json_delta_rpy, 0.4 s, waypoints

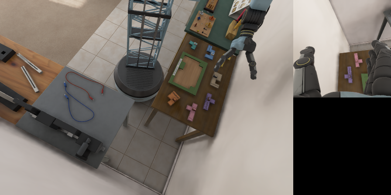R 533 435 449, 83 -15 -54, -39 -84 -37, 152, tips 0 -92 176, 30 90 178, 0 90 178, -30 90 178. Base. Camera 989 -112 1113, -37 11 -92, -3 99 13

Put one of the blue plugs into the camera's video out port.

{"arm": {"position": {"x": -0.7, "y": 0.2, "z": -100.9}}, "base": {"forward": -0.2, "left": 0.0, "turn_left": 0.0}}
